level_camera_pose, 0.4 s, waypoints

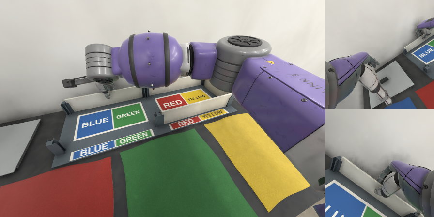R -217 276 404, -12 97 21, -42 -24 87, 12, tips 15 33 125, 21 60 125, 4 60 125, -12 61 122. L -454 108 109, 0 100 0, 34 0 -94, 96, tips 15 12 123, 21 -106 124, 4 -106 125, -12 -107 122. Base. Head -20 41. Camera 335, 0 66 75, 100 0 0
R446569351488597521458476587012t500500500i500500500m500500500r500500500 L386527277500600500534500406096t500500500i500500500m500500500r500500500 B500500500 E500500

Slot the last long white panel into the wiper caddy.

R446561350488597521458476587013t500499500i499500500
